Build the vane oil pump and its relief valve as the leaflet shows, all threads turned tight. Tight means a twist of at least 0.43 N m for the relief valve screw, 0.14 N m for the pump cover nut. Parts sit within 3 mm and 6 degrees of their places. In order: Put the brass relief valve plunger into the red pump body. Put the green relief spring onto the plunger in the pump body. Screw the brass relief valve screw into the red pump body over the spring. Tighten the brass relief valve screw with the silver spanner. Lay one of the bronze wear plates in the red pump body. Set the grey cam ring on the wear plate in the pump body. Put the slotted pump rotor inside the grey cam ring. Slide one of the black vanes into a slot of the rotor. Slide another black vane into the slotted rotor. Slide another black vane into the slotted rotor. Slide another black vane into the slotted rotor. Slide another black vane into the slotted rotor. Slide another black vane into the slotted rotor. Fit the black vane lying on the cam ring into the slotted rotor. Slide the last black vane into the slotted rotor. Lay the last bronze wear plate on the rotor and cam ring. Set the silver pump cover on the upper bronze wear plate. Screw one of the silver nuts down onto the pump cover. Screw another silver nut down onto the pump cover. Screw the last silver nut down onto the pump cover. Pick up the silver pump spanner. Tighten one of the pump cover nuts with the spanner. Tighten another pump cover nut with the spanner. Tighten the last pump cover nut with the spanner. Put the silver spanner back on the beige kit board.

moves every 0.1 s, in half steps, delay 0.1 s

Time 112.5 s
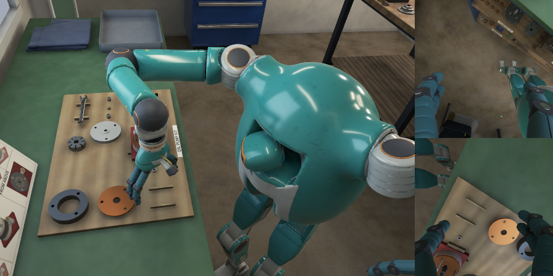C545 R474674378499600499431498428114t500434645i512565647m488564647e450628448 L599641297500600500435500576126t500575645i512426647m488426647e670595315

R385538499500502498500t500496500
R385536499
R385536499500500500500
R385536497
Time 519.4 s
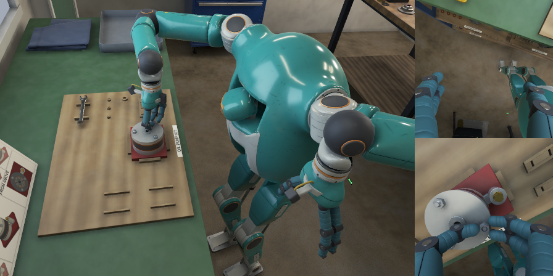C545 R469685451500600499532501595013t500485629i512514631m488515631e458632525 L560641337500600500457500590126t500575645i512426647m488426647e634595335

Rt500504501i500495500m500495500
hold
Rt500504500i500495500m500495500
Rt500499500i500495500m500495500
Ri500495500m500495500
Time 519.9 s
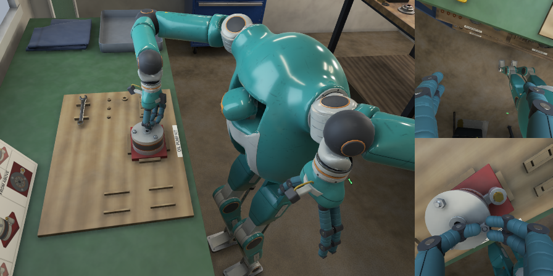C545 R469685451500600499533501594005t500487630i512510631m488511631e458632525 L560641337500600500457500590126t500575645i512426647m488426647e634595335

Rt500500499i500497500m500499500
Rt500503498i500499499m500499499
Rt500506497i500499498m500498498
Ri500498497m500497497
Rt500504498i500499498m500498498
R500500500500522500500t500504498i500498499m500497498
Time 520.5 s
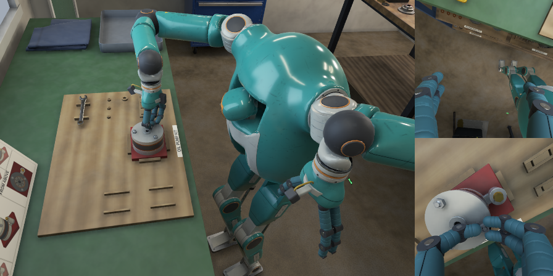C545 R469685451500600499533501594002t500488629i512507630m488508630e458632525 L560641337500600500457500590126t500575645i512426647m488426647e634595335

R500500500500566500500
R498500500500598500500
R498500502500608500500t500504498m500496498
R498498502500608500500t500505498i500497499
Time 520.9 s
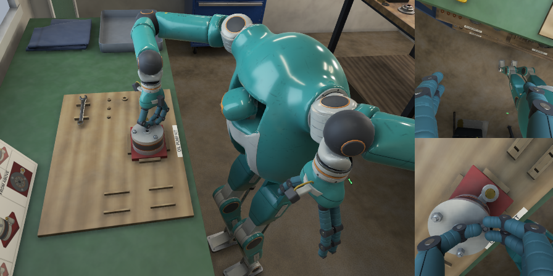C545 R468685451500600499575501566002t500489629i512507630m488509630e458633525 L560641337500600500457500590126t500575645i512426647m488426647e634595335

R498498502500608500500m500495498
R500500502500608498500t500505497i500496498e502496502
R500500502500610498500t500505497m500494497
R500500502500610500500
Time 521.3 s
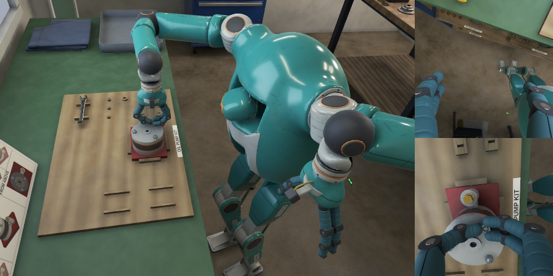C545 R468685451500600499600500493001t500489629i512507630m488508631e459633526 L560641337500600500457500590126t500575645i512426647m488426647e634595335

R500500502500612500500i500496498
R500500502500608500500
R502500502500608498500
R502500502500610498500
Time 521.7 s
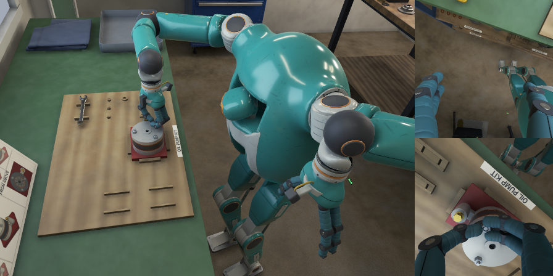C545 R468685452499600499564500423001t500490629i512507630m488508630e459634526 L560641337500600500457500590126t500575645i512426647m488426647e634595335

R502500502500610500500
R502500502500608500500
R502500502500610500500
R502500500500610500500
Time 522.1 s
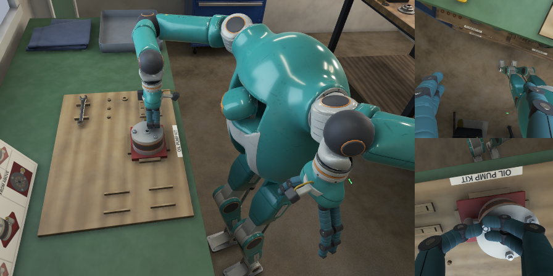C545 R469685452499600499489499401001t500490629i512506630m488508630e459636525 L560641337500600500457500590126t500575645i512426647m488426647e634595335

R502500500500608500500
R502500500498610500500
R500498500498610500500e500500502
R500498500500608498500
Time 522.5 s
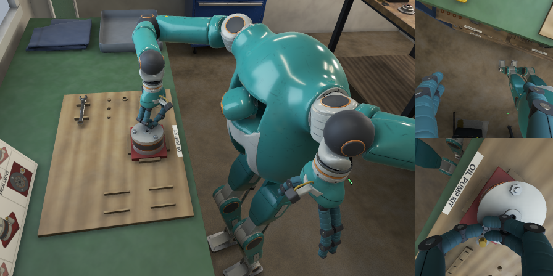C545 R469685452499600499421499439001t500490629i512507630m488508630e459637525 L560641337500600500457500590126t500575645i512426647m488426647e634595335

R500500498500610498500
R500500498500608500500
R500500500500610500500
R500498500500610500500
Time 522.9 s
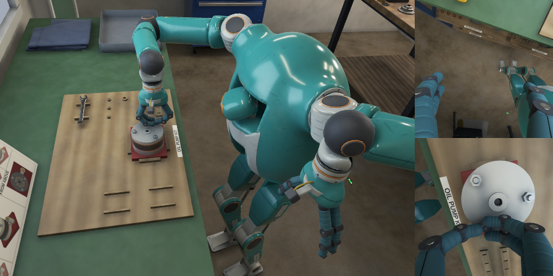C545 R469685451500600499401500515000t500490629i512507630m488508630e459638524 L560641337500600500457500590126t500575645i512426647m488426647e634595335

R498498498500610500500
R498500500498586500500
R500498500498542500500
hold
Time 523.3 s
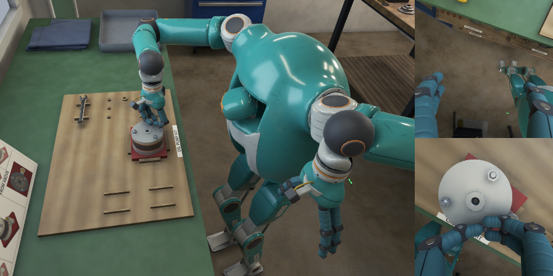C545 R469685451499600499432500574001t500489629i512506630m488508630e459639524 L560641337500600500457500590126t500575645i512426647m488426647e634595335

hold
Rt500503499i500497498
hold
hold
Rm500496498
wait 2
Rt500502499i500498499m500498499
Rt500499500i500500499m500499500
Rt500498500i500502500m500501500
R502498502t500497500i500503500m500503500
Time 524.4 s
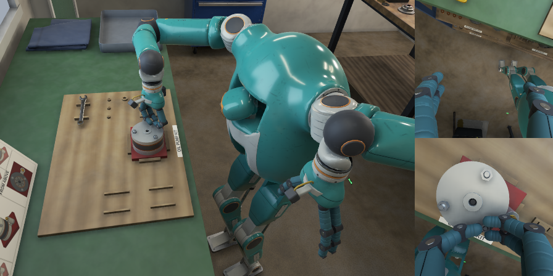C545 R469685451499600499433500574003t500487630i512508631m488509631e459639524 L560641337500600500457500590126t500575645i512426647m488426647e634595335

Rt500496500i500504500m500504500
Ri500504499m500504499
Rt500498500i500504499
R500500500
Ri500502500m500501500
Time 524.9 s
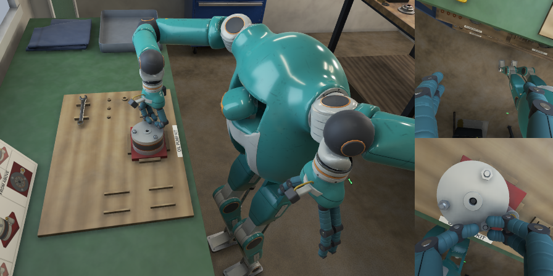C545 R469685451499600499433500574011t500484630i512512630m488513630e459639524 L560641337500600500457500590126t500575645i512426647m488426647e634595335

hold
R500498500500476500500i500501500m500501500
R498498502500434500500
R499498504500404500500m500501500
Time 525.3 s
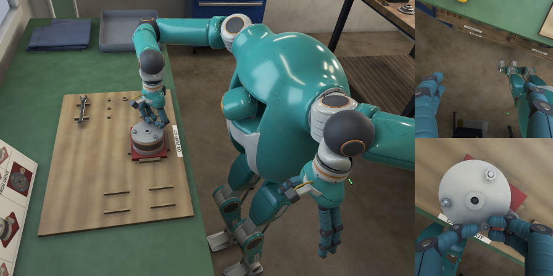C545 R469685451500600499418500558012t500484630i512514630m488513630e459639524 L560641337500600500457500590126t500575645i512426647m488426647e634595335

R500498502500394500500
R500500502500390502500
R498500502500390502500e499488504
R498500502500392500500
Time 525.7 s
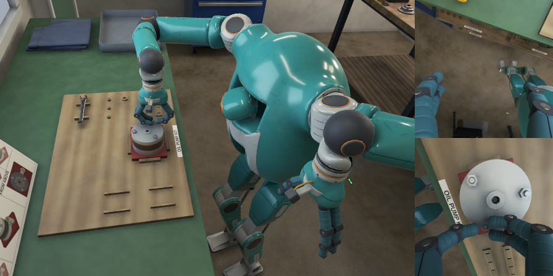C545 R469685452499600499402499483013t500484630i512514630m488514630e459637525 L560641337500600500457500590126t500575645i512426647m488426647e634595335

R500500500500390500500
R500500500500390500500
R498500502500390502500
R498500502500390502500
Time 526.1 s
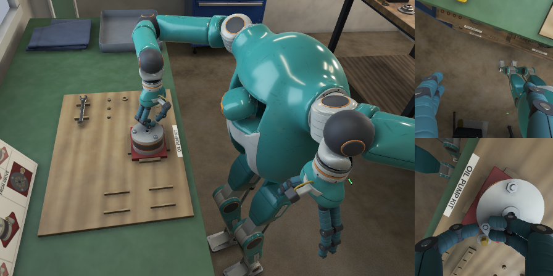C545 R469685452500600499444499417013t500484630i512514630m488514630e459636526 L560641337500600500457500590126t500575645i512426647m488426647e634595335

R498500500500390500500
R498500500500392500500
R498500500500390500500
R500500500500390502500
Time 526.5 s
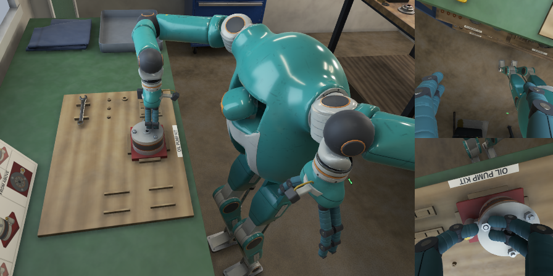C545 R469685452500600499521499402013t500484630i512514630m488514630e459635526 L560641337500600500457500590126t500575645i512426647m488426647e634595335

R498500498500390502500
R498500498500390500500
R498498498500390500500e498488500
R500498500500390502500
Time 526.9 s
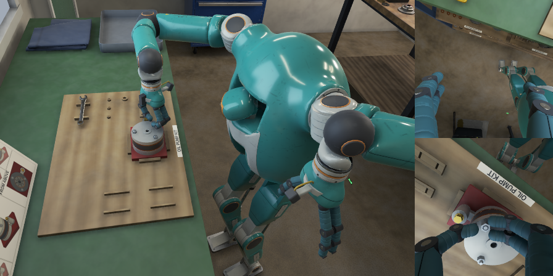C545 R468685452500600499586500448013t500484630i512514630m488514630e459634526 L560641337500600500457500590126t500575645i512426647m488426647e634595335

R502500498500392502500
R500500498500390500500
R500500498500390500500
R500500498500390502500
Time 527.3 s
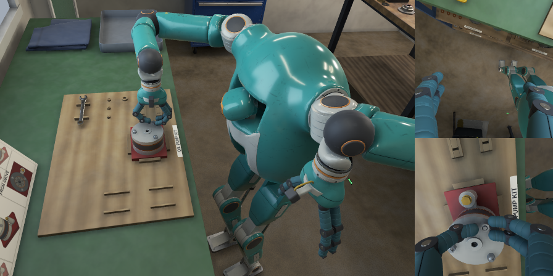C545 R468685452500600499597500525013t500484630i512514630m488514630e458633526 L560641337500600500457500590126t500575645i512426647m488426647e634595335

R502500498500390502500
R502502500500392500500
R502502500500392500500
R500502500500416500500
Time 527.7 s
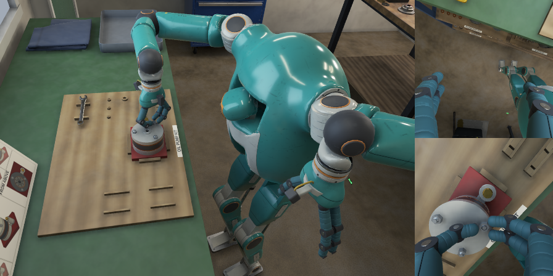C545 R469685451500600499548501587013t500484630i512514630m488514630e458633525 L560641337500600500457500590126t500575645i512426647m488426647e634595335

R500500500500458500500
hold
R500500500
hold
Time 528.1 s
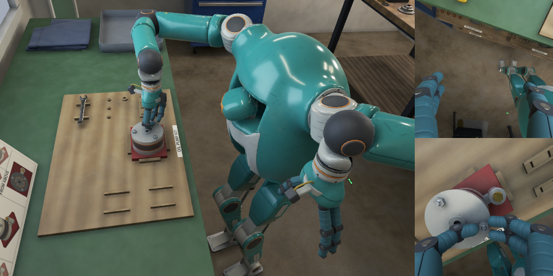C545 R469685451500600499532501595013t500484630i512514630m488514630e458633525 L560641337500600500457500590126t500575645i512426647m488426647e634595335

hold
hold
R500502500
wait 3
Rt500506500i500495500m500495500
hold
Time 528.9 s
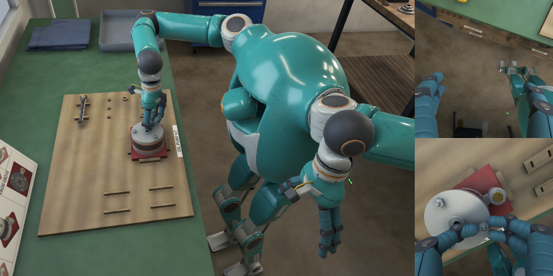C545 R469685451500600499532501595011t500485630i512513630m488513630e458633525 L560641337500600500457500590126t500575645i512426647m488426647e634595335

hold
R500500500t500499499i500495500m500495500
Rt500498499i500495500m500495500
Ri500495500m500501500
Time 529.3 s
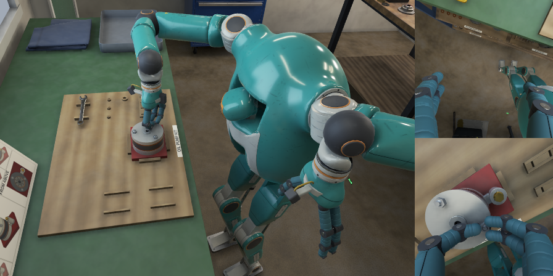C545 R469685451500600499532501595004t500486630i512508631m488508631e458633525 L560641337500600500457500590126t500575645i512426647m488426647e634595335

Rt500503499i500500499m500500499
Rt500506498i500500499m500499499
Ri500499498m500497498
hold
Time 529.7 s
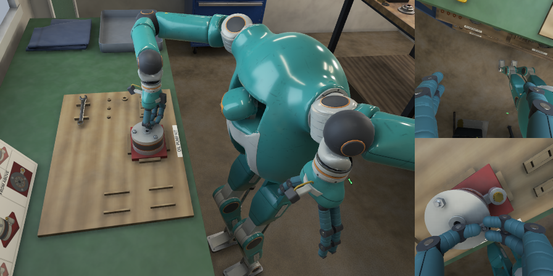C545 R469685451500600499532501595003t500488629i512507630m488509630e458633525 L560641337500600500457500590126t500575645i512426647m488426647e634595335

R500500500500524500500t500504498i500497498m500495498
R498502500500566500500
R498502500500596500500
R498500500500608500500t500505498e500498500
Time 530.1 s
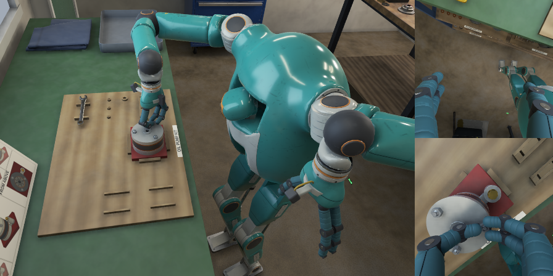C545 R469685451500600499567501574002t500488629i512507630m488509630e458634525 L560641337500600500457500590126t500575645i512426647m488426647e634595335

R498500500500610500500i500496498
R498502500500610500500t500506497m500494497
R498502502500608500500
R498502502500610500500i500495498m500493497
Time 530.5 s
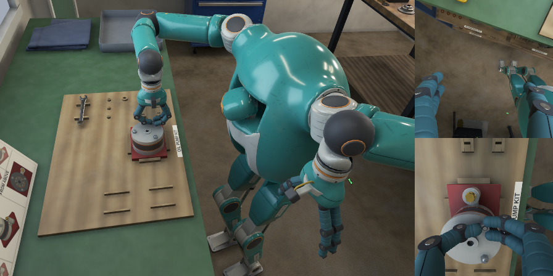C545 R468685451499600499600501503002t500489629i512507630m488509631e458634525 L560641337500600500457500590126t500575645i512426647m488426647e634595335

R498502502500610500500m500493496
R498502502500610498500
R498502502500608498500
R501502504500610500500
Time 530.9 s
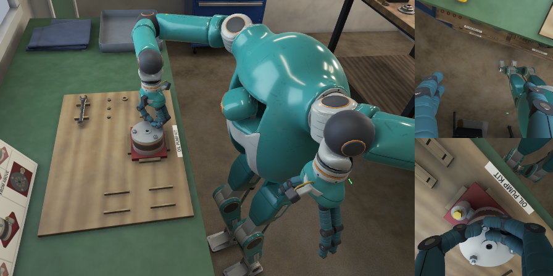C545 R469685452500600499572499430002t500489629i512507630m488509631e459635525 L560641337500600500457500590126t500575645i512426647m488426647e634595335

R501502504500610500500
R500502502500610500500
R500500502500610500500
R500500502500610498500e500500502
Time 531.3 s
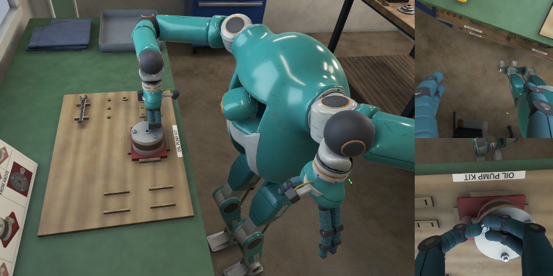C545 R469685452499600499499499400002t500489629i512507630m488509631e459636525 L560641337500600500457500590126t500575645i512426647m488426647e634595335

R500502502500610498500
R502502502500610500500
R502500502500610500500
R502500502500608498500
